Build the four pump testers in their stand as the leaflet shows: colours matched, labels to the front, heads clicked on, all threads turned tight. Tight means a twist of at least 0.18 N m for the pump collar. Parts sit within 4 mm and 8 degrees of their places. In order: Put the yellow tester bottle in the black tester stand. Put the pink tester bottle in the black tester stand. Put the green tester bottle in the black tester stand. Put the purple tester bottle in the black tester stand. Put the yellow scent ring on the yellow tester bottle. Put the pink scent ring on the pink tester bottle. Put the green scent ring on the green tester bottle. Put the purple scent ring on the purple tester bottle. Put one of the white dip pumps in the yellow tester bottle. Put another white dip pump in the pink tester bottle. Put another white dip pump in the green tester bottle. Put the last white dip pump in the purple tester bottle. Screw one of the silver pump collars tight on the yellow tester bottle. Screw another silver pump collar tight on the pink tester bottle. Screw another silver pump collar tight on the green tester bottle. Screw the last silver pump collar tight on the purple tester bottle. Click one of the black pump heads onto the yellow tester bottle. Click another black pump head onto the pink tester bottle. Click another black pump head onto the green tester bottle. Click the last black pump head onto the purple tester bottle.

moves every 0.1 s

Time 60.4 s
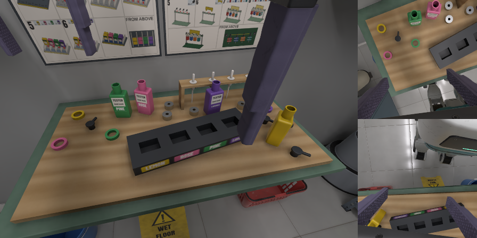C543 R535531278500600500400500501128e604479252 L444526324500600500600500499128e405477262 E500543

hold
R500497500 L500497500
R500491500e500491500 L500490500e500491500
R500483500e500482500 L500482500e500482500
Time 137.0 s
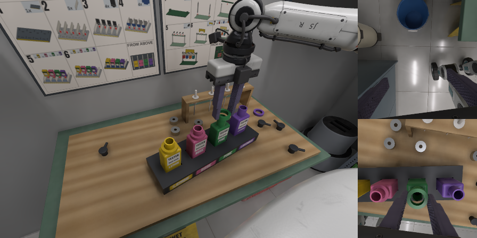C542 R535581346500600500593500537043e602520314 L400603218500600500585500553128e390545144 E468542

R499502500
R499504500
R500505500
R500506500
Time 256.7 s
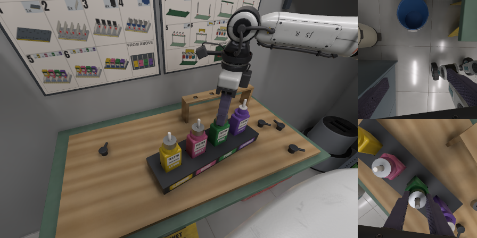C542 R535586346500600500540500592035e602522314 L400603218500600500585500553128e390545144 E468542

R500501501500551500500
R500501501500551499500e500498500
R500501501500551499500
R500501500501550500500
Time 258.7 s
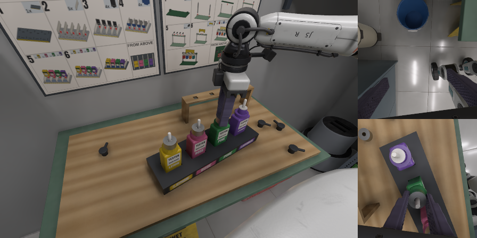C542 R534586346500600500500500400035e602520314 L400603218500600500585500553128e390545144 E468542

R500500500500504500500
hold
hold
R500500500500502500524
hold
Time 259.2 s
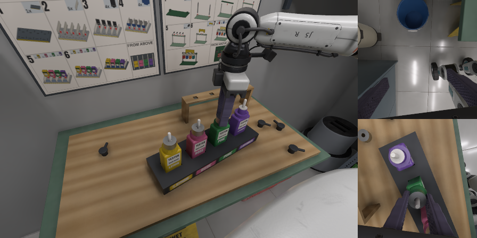C542 R534586346500600500499500400035e602520314 L400603218500600500585500553128e390545144 E468542

hold
hold
hold
hold
hold
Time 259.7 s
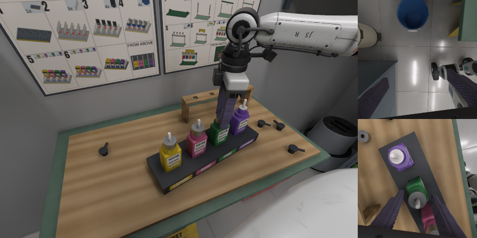C542 R534586346500600500497500400059e602520314 L400603218500600500585500553128e390545144 E468542

hold
R500490500e500493498
R500479500
R500470500500499500500
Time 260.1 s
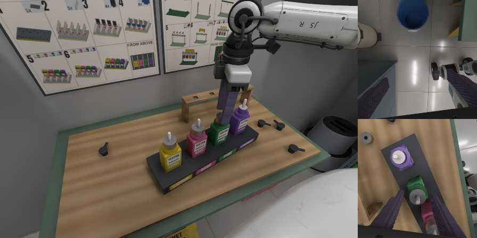C542 R534580346500600500497500400059e602518313 L400603218500600500585500553128e390545144 E468542

R501468500500497500500
R501473501500492499500
R502480500500487498500
R505484501500484498500
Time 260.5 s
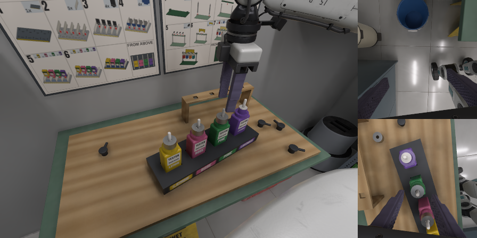C542 R535569346502600500512500401059e601515313 L400603218500600500585500553128e390545144 E468542

R509485502500483498500
R511487503500482498500
R513490504500482498500
R516493505501482498500
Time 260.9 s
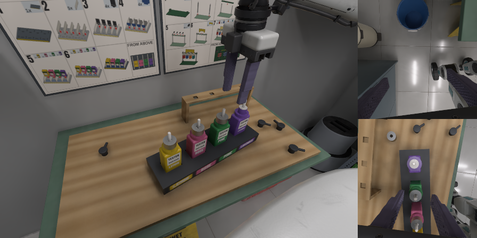C542 R541564348504600501539500408059e602515313 L400603218500600500585500553128e390545144 E468542

R518495506501483498500
R518498507501483498500
R518500508501482498500
R518502509502482498500
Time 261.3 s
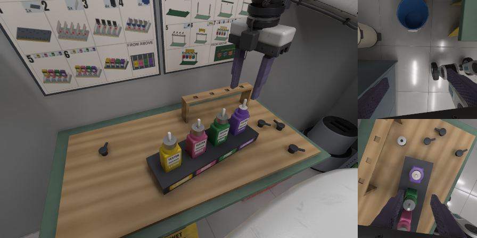C542 R549563351506600504562500422059e605518311 L400603218500600500585500553128e390545144 E468542

R517503510502482498500
R516505510501482498500
R515506511501483498500
R515506512502483499500
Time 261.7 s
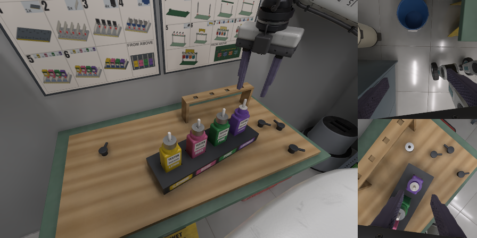C542 R556565356506599508581500441059e608522308 L400603218500600500585500553128e390545144 E468542

R514507512502482499500
R513508513502482499500
R511508514502482499500
R510508514502482499500
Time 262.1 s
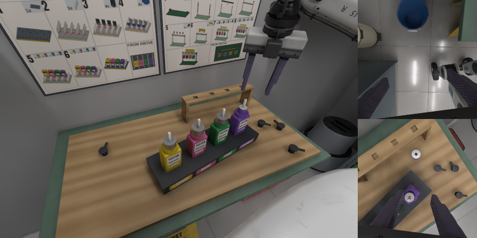C542 R561569361505599512594500466059e611525306 L400603218500600500585500553128e390545144 E468542

R510509514502482499500
R509509515503482500500
R508509515503482500500
R507510516502483500500
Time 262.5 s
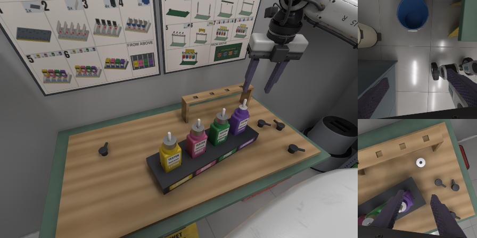C542 R565572367502599516599500490059e613528305 L400603218500600500585500553128e390545144 E468542

R506511516502483500500
R505510515502482500500
R504510515502482500500
R503510515503484500500
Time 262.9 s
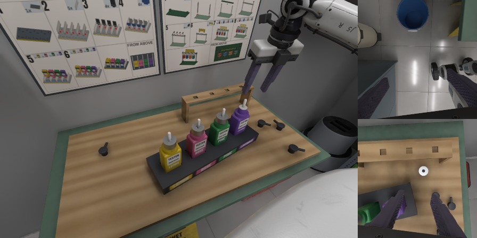C542 R567577375496598519598500520059e614530304 L400603218500600500585500553128e390545144 E468542

R502512515502486500500
R502518520501490501500e496496503
R503526527e492492508
R503534530501499500500e488493512
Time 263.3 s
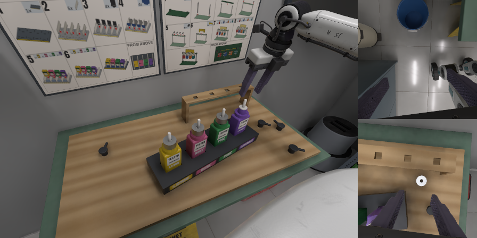C542 R568585383493598519595501531059e611528307 L400603218500600500585500553128e390545144 E468542

R501540528e485500516
R500541521e487502513
R499538513e491504509
R499530507e495505505
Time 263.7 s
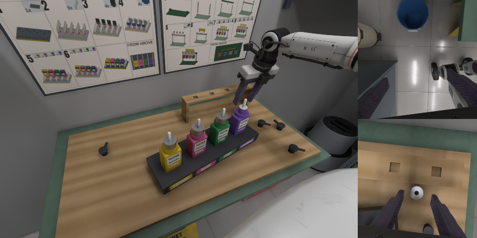C542 R569604393494598519595500532059e605528313 L400602218500600500585500553128e390545144 E468542

R499522503
R499511501
R500503500
hold
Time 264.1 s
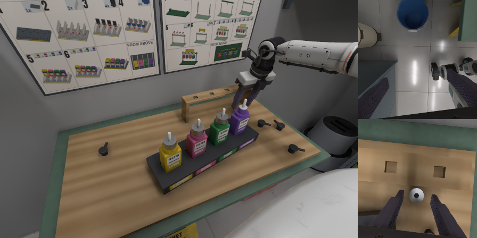C542 R568608393494598520595500532059e605529313 L400602218500600500585500553128e390545144 E468542

hold
R500504500496500499500
R499508501491500497500
R499512500488500496500
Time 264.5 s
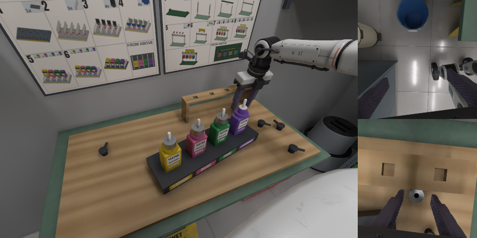C542 R568610394495599513595500531059e600529317 L400602218500600500585500553128e390545144 E468542

R499514499488500496500
R500515499492500497500
R500514500496500498500
R500512500
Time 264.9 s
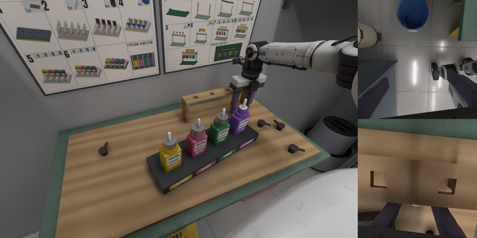C542 R568616393500600500595500531059e590530324 L400602218500600500585500553128e390545144 E468542

R499509500
hold
R501501500
hold
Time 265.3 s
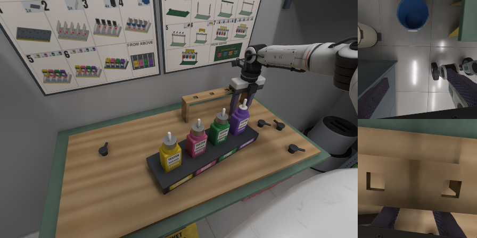C542 R568619393500600500595500531059e589531324 L400602218500600500585500553128e390545144 E468542

R500500500500500500462
hold
hold
hold
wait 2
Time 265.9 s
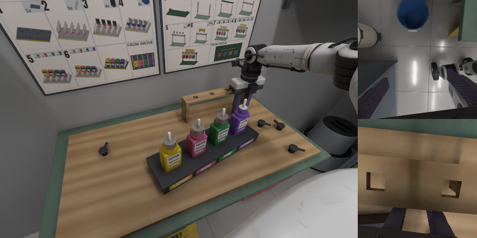C542 R568619393500600500595500531035e589531324 L400602218500600500585500553128e390545144 E468542

hold
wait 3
R500491500500499500500
R500480500500497500500
R500469500500494500500
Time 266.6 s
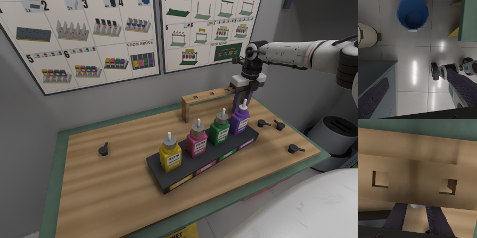C542 R568615393500600500594500533035e590530323 L400602218500600500585500553128e390545144 E468542

R500462499500492500500
R499456496499492500500
R497454492499491500500e505482494
R494456484500491500500
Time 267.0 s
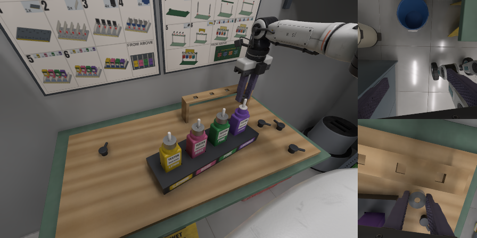C542 R568598392500600500590500544035e593523321 L400602218500600500585500553128e390545144 E468542

R491459476499491499500
R489463470499491499500
R487466467499491500500
R487469465499491500500
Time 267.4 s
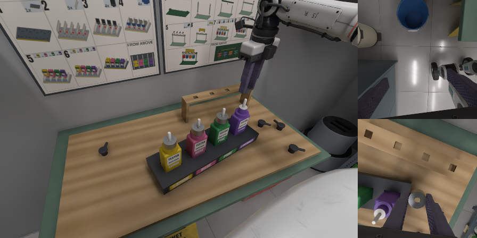C542 R563579379500600501582499557035e601520315 L400602218500600500585500553128e390545144 E468542

R486470463499492500500
R485475462498492500500
R486482463498491500500
R489499471499491500500
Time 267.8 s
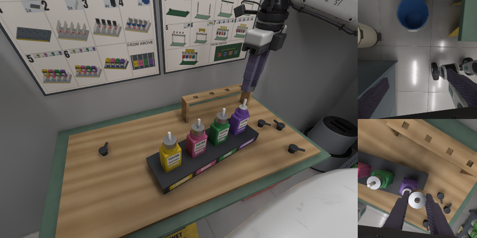C542 R557568363500600501573499568035e606520310 L400602218500600500585500553128e390545144 E468542

R493515481499492501500
R496521492498494501500
R499519498499496500500
R499511500
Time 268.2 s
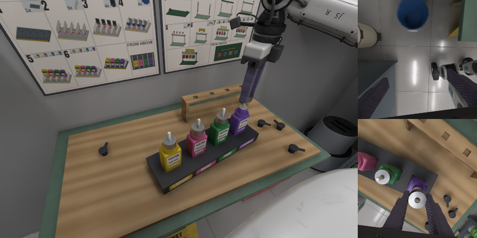C542 R555575358500600500567500575035e609524309 L400602218500600500585500553128e390545144 E468542

hold
hold
R501501500
R501502500
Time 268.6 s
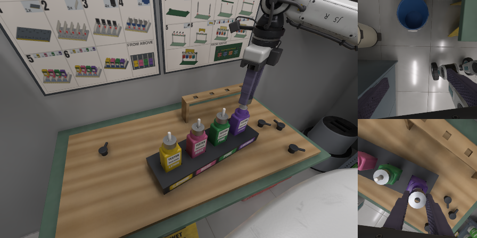C542 R555576358500600500566500575035e609524309 L400602218500600500585500553128e390545144 E468542

R500504500
R500506500
R500506500
R500505500
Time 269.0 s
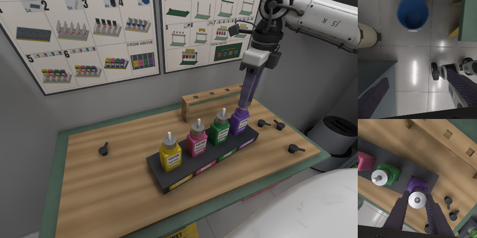C542 R555578358500600500566500575035e609525308 L400602218500600500585500553128e390545144 E468542

R500505500
R500506500
R500506500
R500505500
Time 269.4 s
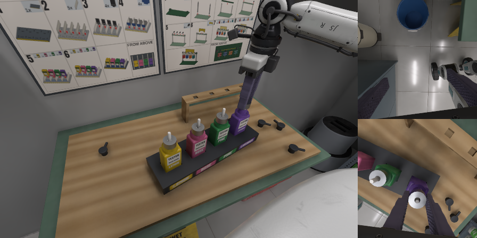C542 R555580358500600500566500575035e609526308 L400602218500600500585500553128e390545144 E468542

R500505500
R500506500
R500506500
R500505500
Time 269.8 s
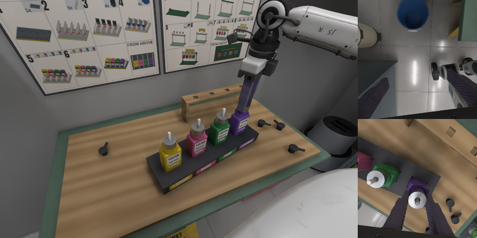C542 R555583358500600500566500575035e610526308 L400602218500600500585500553128e390545144 E468542

R500504500
R500504500
hold
hold
R500502500500523500500e500496499
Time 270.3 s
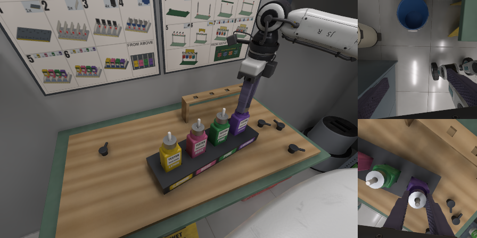C542 R555584358500600500566500575035e610527308 L400602218500600500585500553128e390545144 E468542

R500502500500545500500
R500502500500553500500
R500502500500554500500
R500502500500554500500
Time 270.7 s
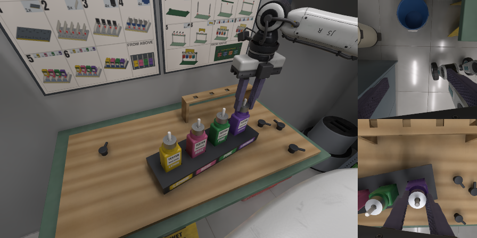C542 R555584358500600500599500510035e610526308 L400602218500600500585500553128e390545144 E468542

R500502500500554500500
R500502500500554501500e501499499
R500502500500554501500
R500502500500554500500
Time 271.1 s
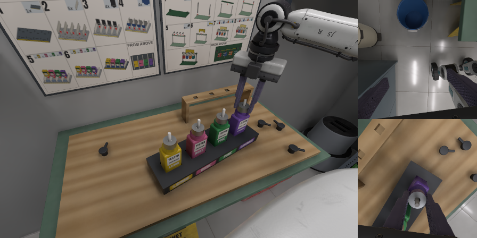C542 R555585358500600500575500434035e610526308 L400603218500600500585500553128e390545144 E468542

R500502500500553500500
R500502500500553500500
R500502500500554500500e500497499
R500502501500554500500
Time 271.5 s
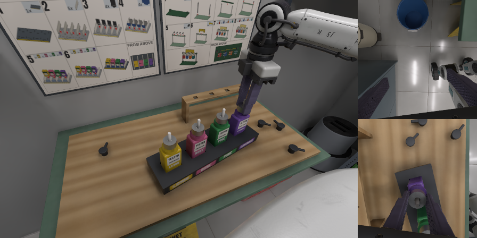C542 R555584358500600500504500400035e610525308 L400602218500600500585500553128e390545144 E468542

R500502501500550500510
R500502500500531500508
R501502500500511500500
hold
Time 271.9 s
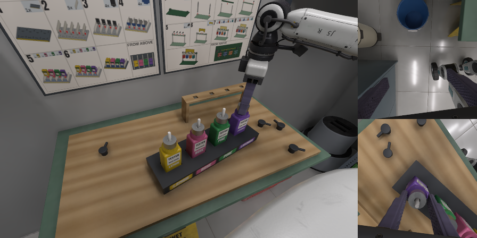C542 R555585358500600500457500410045e610525308 L400602218500600500585500553128e390545144 E468542

R500500501500497501500
R499500500500477501500
R500500500500456500500
R500500500501447500500
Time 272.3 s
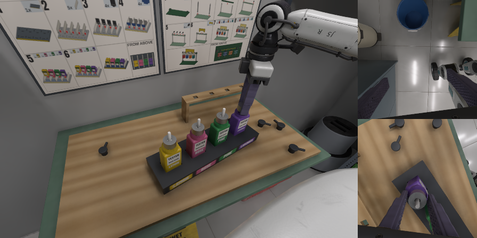C542 R555585358500600500490500400043e610526308 L400602218500600500585500553128e390545144 E468542

R500500500501446500500e500499500
R500500500500446500500
R500499500500445500500
R500500500500445500500
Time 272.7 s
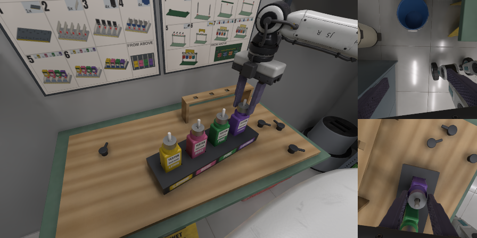C542 R555585358500600500567500426043e610526308 L400603218500600500585500553128e390545144 E468542

R500500500501446500500
R500500500501446500500e500497499
R500500500500446500500
R500499501500446500500
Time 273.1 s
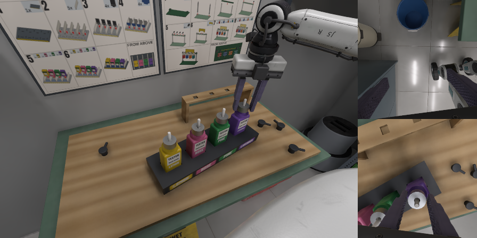C542 R555585358500600500600500499043e610526308 L400602218500600500585500553128e390545144 E468542

R500501500500445500500
R500501500500445500500
R500500500500446500500
R500500500500446500500
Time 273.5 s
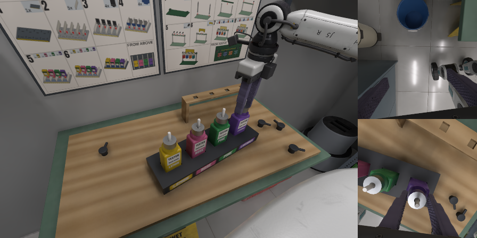C542 R555585358500600500568500574043e610526308 L400602218500600500585500553128e390545144 E468542

R500500500500446500500e501499499
R500500500500446500500
R500500500500445500500
R500500499500445500500
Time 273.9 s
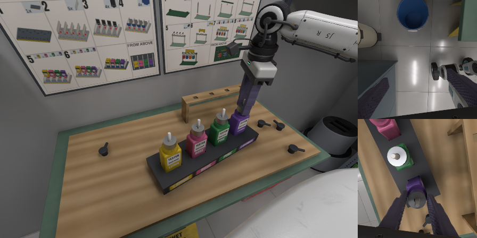C542 R555585358500600500502500600043e610527308 L400603218500600500585500553128e390545144 E468542

R500500500500446500500
R500500500500446500500e500496499
R500500500500446500500
R500499500500446500500
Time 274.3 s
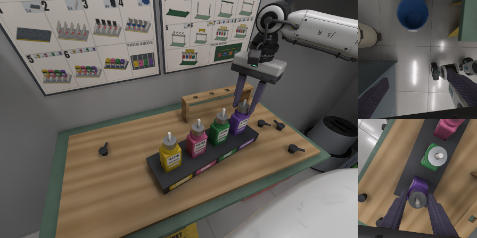C542 R555585358499600500420499560043e610526308 L400603218500600500585500553128e390545144 E468542

R500500500500445500500
R500500500500445500500
R500501500500446500500
R500500500500446500500
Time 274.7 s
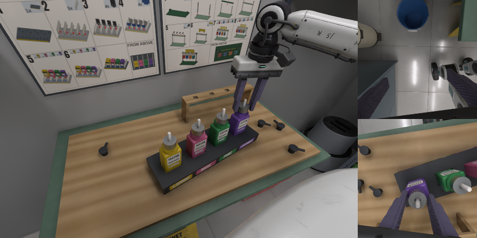C542 R555585358499600500400499492043e610527308 L400603218500600500585500553128e390545144 E468542

R501500500500449499500
R500500500500469500500
R500500500500490500500
hold
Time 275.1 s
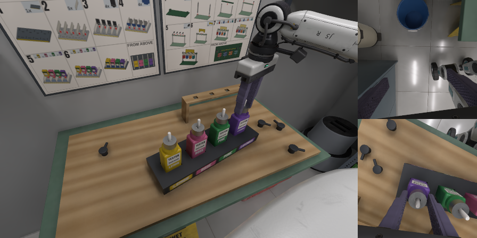C542 R555585358500600500422499438043e610528308 L400603218500600500585500553128e390545144 E468542

R500500500500500500477
hold
hold
hold
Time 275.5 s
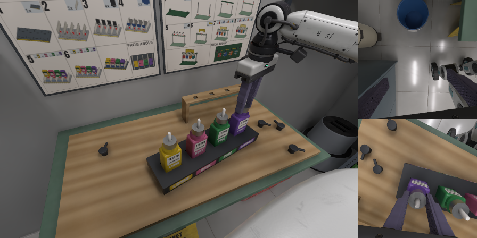C542 R555585358500600500422499438035e610528308 L400603218500600500585500553128e390545144 E468542

hold
hold
R500500500500523500500e500496499
R500500500500546500500
R500500500500554500500
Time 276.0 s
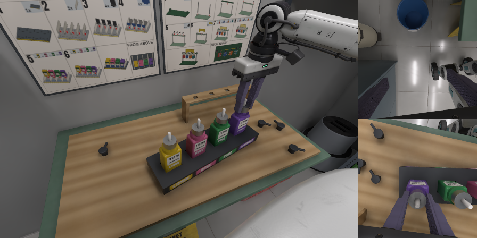C542 R555585358499600500409499458035e610527308 L400603218500600500585500553128e390545144 E468542

R500500500500554500500
R500500500500554500500
R500500500500555500500
R500500500500555500500e499496500
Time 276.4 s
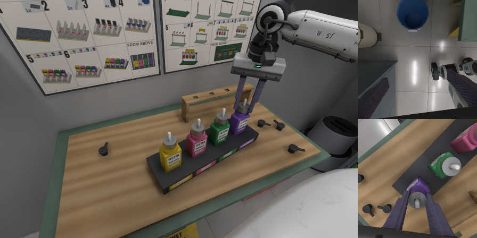C542 R555585358500600500412500548035e610527308 L400602218500600500585500553128e390545144 E468542

R500500500500554500500
R500500500500554500500
R500501500500555500500
R500500500500555500500
